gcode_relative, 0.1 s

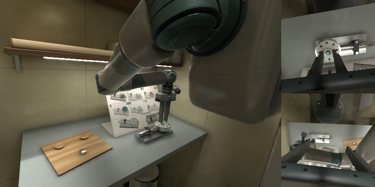R 355 37 433, -1 -1 -100, 1 100 -1, 128. L 435 -112 85, -1 0 -100, -9 100 0, 31. Base. Camera -113 429 406, 81 -54 -22, -54 -84 8

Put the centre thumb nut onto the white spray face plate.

T2 G91 G1 X-0.3 Y7.0 Z4.7 A-0.1 B0.2 C0.3 S47.7
